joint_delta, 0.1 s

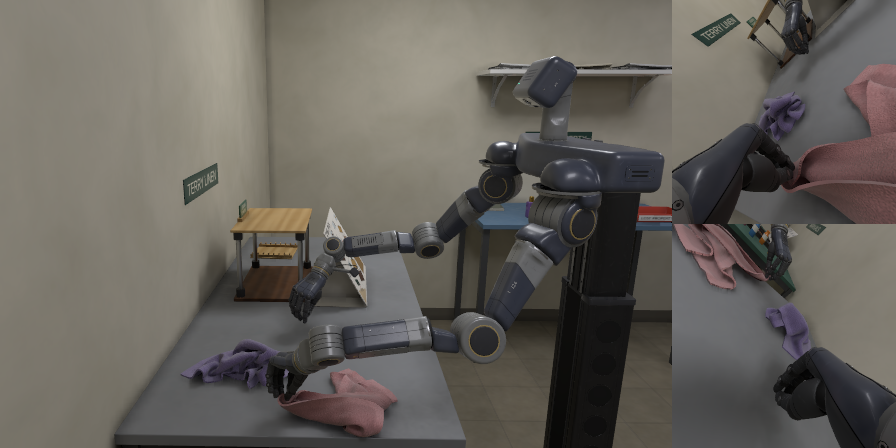R joints 32 49 -49 42 80 -56 -83, 649 -216 849, 24 6 -97, 46 87 17, 0, tips 14 42 123, 22 52 125, 4 50 125, -12 51 122, -28 53 110. L joints 22 45 -25 43 62 -61 -84, 656 197 853, 25 -7 -96, -47 86 -19, 0, tips 14 -41 125, 21 -48 125, 4 -54 126, -13 -47 121, -27 -49 109. Torso joints 650. Base. Camera 532 1223 1508, 1 -97 -24, -100 -1 0

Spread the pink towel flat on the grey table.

R488502489519498455488531t500478501i501523502m499523502r500520501l499521500 Lt503479492i499510496m500508496r500500500l500500500 B500500500
